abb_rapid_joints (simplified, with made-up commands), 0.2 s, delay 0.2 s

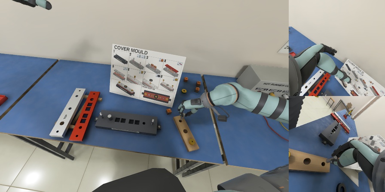R joints 1 83 -14 123 -96 50 129, 354 -298 88, 3 6 -100, 49 87 7, 5, tips 13 29 105, 21 47 105, 6 47 105. L joints 107 78 -54 127 98 -86 162, 461 97 511, 41 -75 -52, -86 -51 7, 81, tips 13 10 103, 18 -89 104, 3 -89 105. Torso joints 259. Base. Head -16 45. Camera 126 -23 580, 60 -19 -77, -27 -96 3
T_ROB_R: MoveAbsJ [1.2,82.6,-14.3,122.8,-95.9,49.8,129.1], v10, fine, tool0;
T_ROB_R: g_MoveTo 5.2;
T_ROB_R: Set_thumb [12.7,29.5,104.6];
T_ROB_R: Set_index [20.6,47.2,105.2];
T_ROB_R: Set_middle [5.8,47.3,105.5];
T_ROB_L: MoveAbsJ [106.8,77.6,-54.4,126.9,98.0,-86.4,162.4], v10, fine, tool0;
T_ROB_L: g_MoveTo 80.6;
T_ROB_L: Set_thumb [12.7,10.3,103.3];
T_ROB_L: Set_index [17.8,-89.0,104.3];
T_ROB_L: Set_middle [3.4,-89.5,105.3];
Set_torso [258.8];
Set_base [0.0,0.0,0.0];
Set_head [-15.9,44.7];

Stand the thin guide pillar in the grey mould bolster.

T_ROB_R: MoveAbsJ [5.0,84.5,-13.3,125.2,-94.4,53.2,129.6], v150, fine, tool0;
T_ROB_R: g_MoveTo 0.0;
T_ROB_R: Set_thumb [13.7,44.3,99.6];
T_ROB_R: Set_index [18.7,39.9,102.5];
T_ROB_R: Set_middle [5.0,39.2,101.5];
T_ROB_L: MoveAbsJ [106.7,77.6,-54.4,126.9,98.0,-86.3,162.4], v10, fine, tool0;
